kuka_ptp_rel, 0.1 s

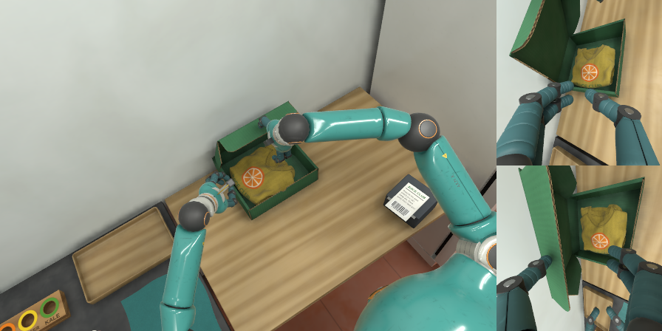R joints 146 41 -84 72 -93 84 65, 655 -6 291, 58 -1 -82, -82 3 -58, 84, tips 0 -50 146, 12 50 146, -12 50 147. L joints 100 76 -41 97 -83 66 -135, 634 166 240, 51 -55 -66, -84 -13 -53, 16, tips 0 17 145, 12 -16 147, -12 -16 146. Torso joints 365. Base. Camera 53 297 1189, 52 -19 -83, -53 -83 -15

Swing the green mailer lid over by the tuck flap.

R: PTP_REL {A1 -0.23, A2 -2.29, A3 0.18, A4 -6.12, A5 0.76, A6 0.45, A7 -4.21}
R: GRIP(83.9)
R: SET_thumb({thumb_x 0.0, thumb_y -1.1, thumb_z -0.2})
L: GRIP(16.7)
